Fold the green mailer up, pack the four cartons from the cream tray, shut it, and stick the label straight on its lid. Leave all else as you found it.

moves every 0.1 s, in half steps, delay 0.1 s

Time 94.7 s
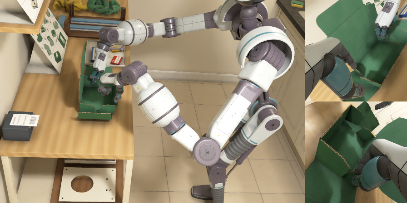C538 R452801673465593497498496400000t520550652i525566655m509556579e552763772 L479774605493599512591512460031t521478653i522407655m508446593e589784535

L513506443512464500500
L513510435516466501500
L510516425523472498500
L506520414529476497500
L503538419531480497500
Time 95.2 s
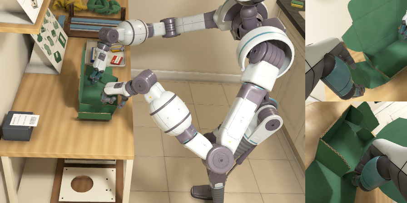C538 R452801673465593497498496400000t520550652i525566655m509556579e552763772 L483775590488596525598515489031t521478653i522407655m508446593e604789531

L499564441531484497500
L499590471529488497500
L496606497527492498500
L497590508518494501500e548544544
L495552505e526526528
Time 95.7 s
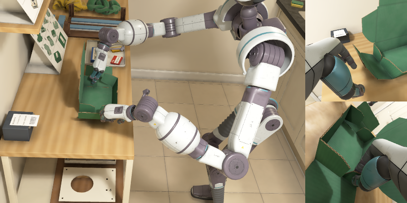C538 R452801673465593497498496400000t520550652i525566655m509556579e552763772 L484793581486587548599514503031t521478653i522407655m508446593e620799537

L496514501502498500500
hold
hold
L492506535496500499500
L489506567492500501500
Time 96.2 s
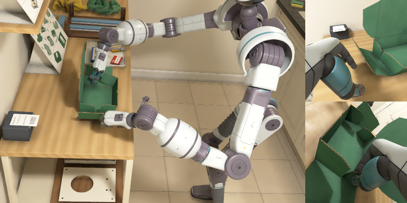C538 R452801672465593497498496400000t520550652i525566655m509556579e552763772 L484796583485586549599514505031t521478653i522407655m508446593e620800539

L491504567489498502500
L493496541489498506500
L498490524486498510500
L497486520482496513500
L497484520480496513500
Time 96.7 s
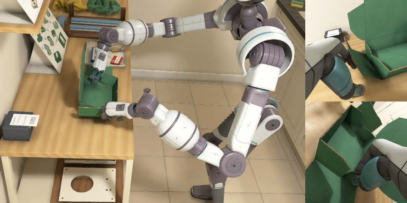C538 R452801672465593497498496400000t520550652i525566655m509556579e552763772 L483794594478590538598521505031t521478653i522407655m508446593e618803544

L498484524480496513500
L501486529482494513500
L504492537482494511500
L506492539482492511500
L505492543482492511500
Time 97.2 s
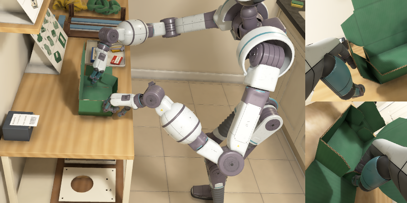C538 R452801672465593497498496400000t520550652i525566655m509556579e552763772 L484790601467592521594533506031t521478653i522406655m508446593e618806549

L502494553478490511500
L496496562472490512500i500501500
L488498563472490512500
L479504555478494511500
L469508544487504504500i500501500
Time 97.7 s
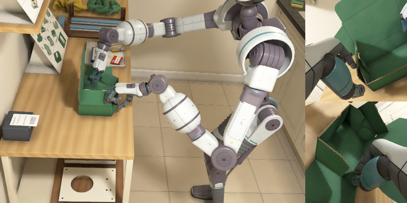C538 R452801672465593497498496400000t520550652i525566655m509556579e552763772 L483788613456590499590544506031t521478653i521407655m508446593e614811563

L462512532495516495500i500501500
L464518524500520488500
L470524520501520484500t508499501
L476528520501518484500t512499502
L477528519503516484500t515500502
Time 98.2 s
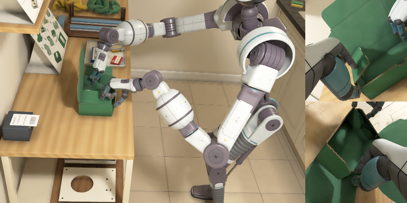C538 R452801672464593497498496400000t519550652i525566655m509556579e552763772 L477788617463593501593537492031t511477652i522407655m508446593e603806560

L479532519503514482500t518499502
L481534517501512482500t521499502
L485536518501512480500t524498502
L485540518501512480500t526498502
L485546518500512476500t527497501
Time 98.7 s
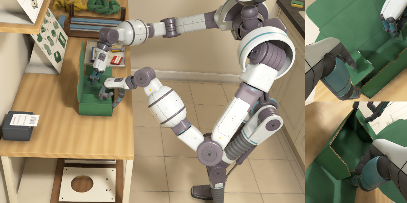C538 R452801672464593497498496400000t519550652i525566655m509556579e552763772 L476789618478597502595522480032t511479652i522407655m508446593e594800556

L487550518499512469500t529496501
L490552513499510471500t521497501
L495552507499506480500t511492501i501506500m500500499
L498550502t508489500i501508499m500500496
L499548496503498494500t508489500i501510499
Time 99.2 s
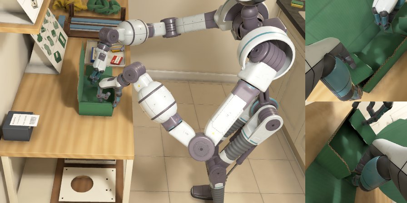C538 R452801673464593497498496400000t519551652i525566655m509556579e553763772 L476792619496600499596504471034t512481652i522406655m508446591e585795556

Lt510488500i501511499m500500496
L495528495t510487500m500500496
Lt509486499i500511498m500500496
Lt509485499i500512498m500500496
Lt509485499i500513498m500500496
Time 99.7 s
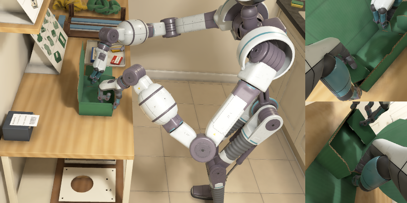C538 R452801673464593497498496400000t519550652i525566655m509556579e552763772 L476793619495600501595506470033t512480652i523407655m508445585e587796555

L497528493501504496500i500512498m500500496
L502528488500518498500t509486499
L505528485500530498500t509488499i500511498m500499497
L503528482502536498500t507490500
L499526482502538498500t504493500i500511499
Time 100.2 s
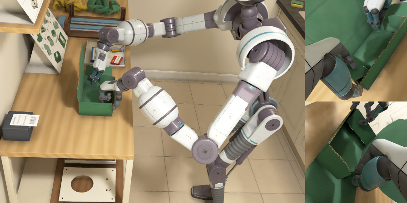C538 R452801673464593497498496400000t519550652i525566655m509556579e552763772 L477794617492600503587508452028t519474652i523406654m508445579e589794550

L495524479502538498500t502496500i500510499
L491522480502538498500t501500500i500508499
L489520480502538498500i500507499m500500501
L487520480504538499500t500507501i499500500m500501509
L487520480504538499500
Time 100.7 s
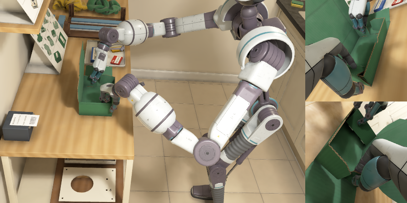C538 R452801673465593497498496400000t519550652i525566655m509556579e552763772 L476795615491599508566512426027t522473653i522406654m508445582e588789543

L485518479504538499500m500500508
L483516481504538499500i500502500m500500507
L479516482506538499500i500504500
L478516484506538499500
L478516488502536498500i499505500
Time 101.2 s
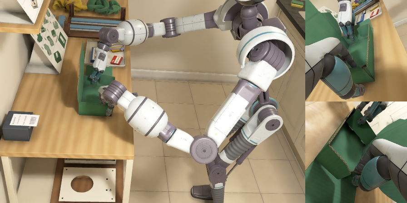C538 R452801673464593497498496400000t519550652i525566655m509556579e552763772 L473796612493598516537518409033t521478653i522404655m508446593e582785543

L481514495496534497500i499506500
L480514501490530496500i499507500
L481514505486528496500i500507500
L483514503489522494500i500507500
L488514498492512497500
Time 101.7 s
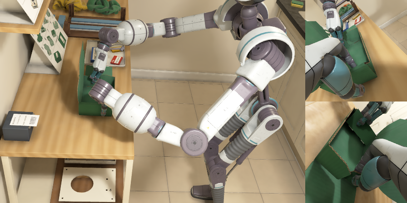C538 R452801673465593497498496400000t519550652i525566655m509556579e552763772 L470797613498599512512512401031t521478653i521407655m509446593e570778547

L493514495496504497500i500505500
hold
hold
hold
R498524500 L494518499492498499500t500498500
R498516500 L493522503486498498500t500495500i500502500
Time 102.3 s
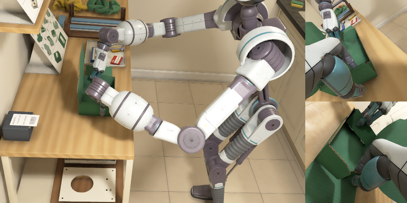C538 R452801673465593497498496400000t519550652i525566655m509556579e552763772 L470797613498599511510511401031t521478653i521407655m509446593e569777547

R496508497 L495524505484500497500
R496502497 L495524503484500497500t500495500
R496500497 L498522500488500496500t500496500i500502500
R498502498 Lt500496500
Lt500496500
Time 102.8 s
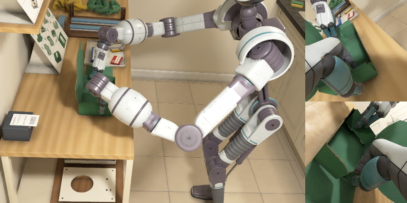C538 R451800673465594497498496400000t520550652i526566655m509556579e552762772 L469798614499600501510501400025t522471653i521406655m509447590e567776548

R500506498 Lt500496500
Lt499496500
Lt499496500
R498508498 Lt500496500
Lt500496500
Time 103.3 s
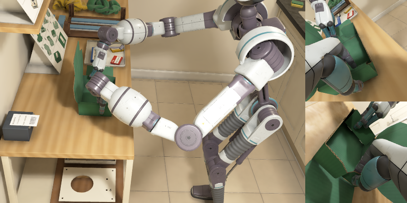C538 R452800673466594497498496400000t520550652i526566655m509556579e552762772 L469798614499600500510501400019t521465653i521406655m509447589e567776548

Lt500496500
Lt500496500
Lt500496500
Lt500496500
Lt500496500
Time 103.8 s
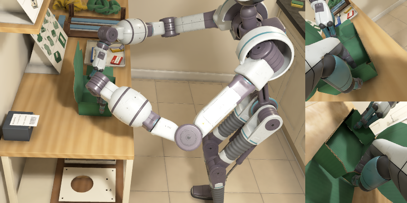C538 R452800673466594497498496400000t520550652i526566655m509556579e552762771 L469798614499600500510501400013t521459653i521406655m509447589e567775548

Lt500496500
Lt500496500
Lt500495498i501508499m500499503
Lm500499501
hold
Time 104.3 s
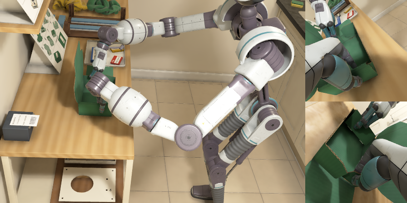C538 R452800673466594497498496400000t520550652i526566655m509556579e552762771 L469798614499600500510500400009t521456653i522407655m509446589e567775548

Lm500500501
Lm500500501
L501518496
L500518498
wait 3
L501516494t500496499i500504500m500500501
L501514492t500499500i500501500
Lt500501500i500499500
L499514492
L499514494490500496500t500501500
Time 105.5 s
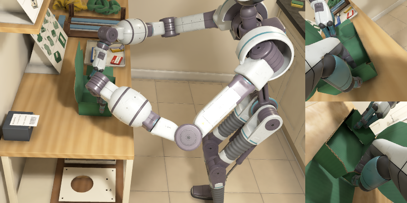C538 R452800673466594497498496400000t520550652i526566655m509556579e552762772 L469799614499600500510500400012t521458653i521406654m509445587e567775548

L499514496482500497500t500501500i500499500m500500501
L500514500478500496500t500501500i500501500m500500501
L500516502476498496500i500501500
L500516502478500496500
L498518500480500497500i500503500m500500502
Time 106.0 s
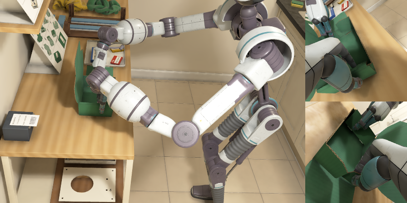C538 R452800673466594497498496400000t520550652i526566655m509556579e552762771 L469799615501599484510484402014t521459653i521404654m509446587e562772549

L498520498481500495500m500500501
L501520496481498495500
L501522496486500498500
L501524494490500498500i500503501
L499526492
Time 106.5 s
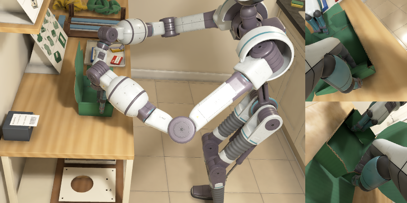C538 R452800673466594497499496400000t520550652i526566655m509556579e552762771 L469800615502596473510473404015t521460653i521404654m509446588e560770551

L500524490
L500524490t501498499
hold
Lt501497499
Li501503500
Lt501496499
Li501507500m500500503
Rt504533484i506466482 Lm500500502
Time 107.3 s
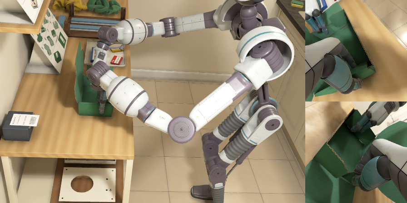C538 R452800673466594497499496400000t520550652i526566655m509556579e552762771 L469801616502596473510473404015t521461653i522405654m509446588e560770552

Li501506500m500500501
L502520490494500497500m500500499
hold
hold
hold
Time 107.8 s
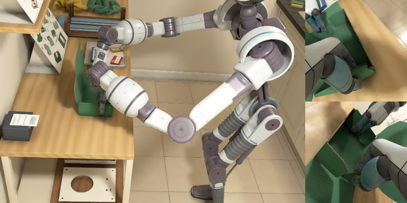C538 R452800673466594497499496400000t519550652i525566655m509556579e552762771 L469801615502596472510472404015t521462653i522407654m509446589e559770552

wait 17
R498514500 L500512486511500498500
R498524500 L501504480522500500500
R498532498 L502500476528498501500
R498532498t507532485 L501496480528498503500t500497499m500500499
R498534502 L499494482528500503500t500496499i500507499
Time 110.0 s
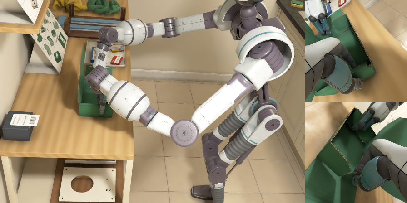C538 R452801672465594497499496400000t518551652i525566655m509556579e552763771 L469800613501599487510487401015t522461653i522407655m509445590e565773548

L497492483528500503500t500494498i500507499m500501498
L497492483528500501500t501492498i501506499
L496492485530498501500t501492498i501506499m500501498
L496496489532498501500t501493498i501506499m500500498
L495504493532500503500t501494499i501507499m500500498
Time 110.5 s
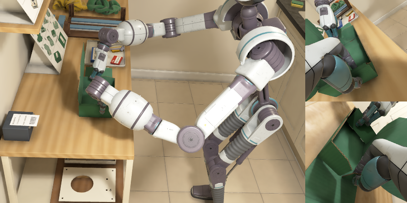C538 R452801672465594496499496400000t518551652i525566655m509556579e552763771 L470798611498599511510511401007t522456652i522412654m509446587e571778546

L491510494528500503500t501494499i501508499m500500498
L488516496524500502500t501492498i501508499m500500497
L488522502516500501500t500491498i501509499m500500497
L491528509t498494498i500506499m500500496
L492530513t498497500i500503500m500500496
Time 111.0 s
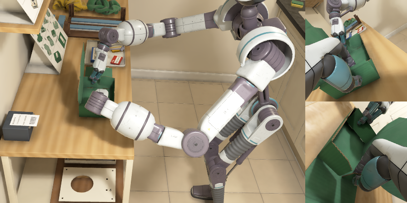C538 R452801672465594497499496400000t518551652i525566655m509556579e552763771 L469798611496595531509531405002t524453651i523416654m509445583e574782548

L492534513t499499500i499500500
L492532513t499499500i500498500m500499499
L494534511t499499500i499498500m500500502
L494538513t499499500i499498501m500501505
R496532501 L493542515i499498501m500502507
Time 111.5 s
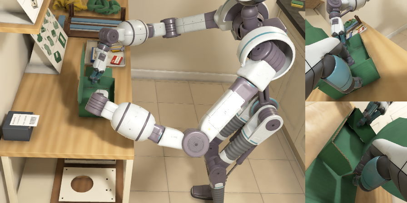C538 R452801672465593497498496400000t517551652i525566655m509556579e552763771 L469800612495595531509531405010t522459653i522413654m509444577e574783549

L493546517i500498500m500502509
L493550517t499498500m500501510
L493550517m500500511
L493552517
Lt500495499i500502500
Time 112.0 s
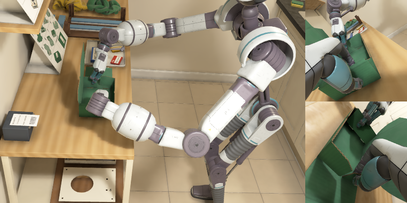C538 R452801672465593497498496400000t517551652i525566655m509556579e552763771 L469800612493595532509532406013t522462654i522411654m509446578e575783549

Lt500493498m499500509
Li500503500m499500507
Lt500494499i500502500
hold
Li500501500
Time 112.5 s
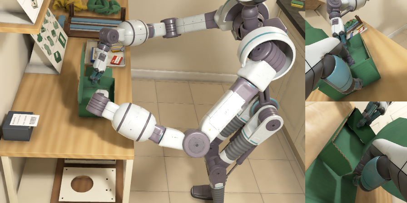C538 R452801672465593497498496400000t517551652i525566655m509556579e552763771 L469800613493595531509532406013t522462654i522412655m509446579e575784549

L494546513t501486496i501508498
L494544511t502476493i503518496
L494538509m500500506
L495532505t502477493m500500505
L495526505t502477493i502512497
Lt502476492i502513496m500500504
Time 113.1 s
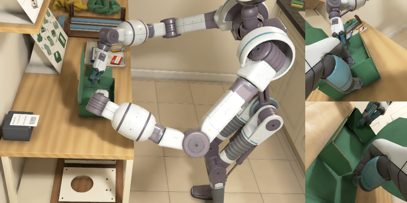C538 R452801672465594497498496400000t517551652i525566655m509556579e552763771 L469800612494595531509531405008t522460654i523419653m509445579e575783548

L493522507i502514496
L493520507t502475491m500500503
L493516505t502474491i502515496
L493512505t503473490i503516495
L493510503t503470489i503519494m500500502
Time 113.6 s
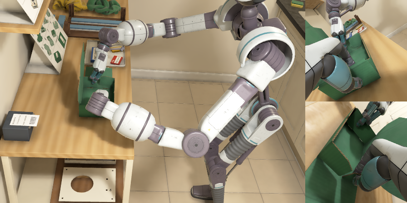C538 R452801672465594497498496400000t517551652i525566655m509556579e552763771 L469800612494595530509531405007t521459653i523420653m509445580e574783548

Lt503468489i503520494
Lt503468488i503520493
L495508503t504467488i504521493m500500501
Lt504467487
Lt504466486i504522492
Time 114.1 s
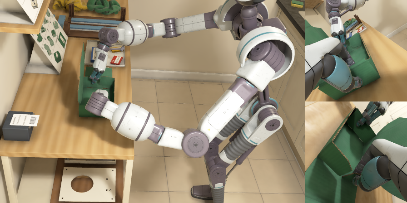C538 R452801672465594497498496400000t517551652i525566655m509556579e552763771 L469800612495595530509530405006t521458654i524421654m509444580e574783548

Lt504465486i504523491m500501500
hold
L495506503t504464485i503525491
Lt504463484i503525490m500501500
L495504503
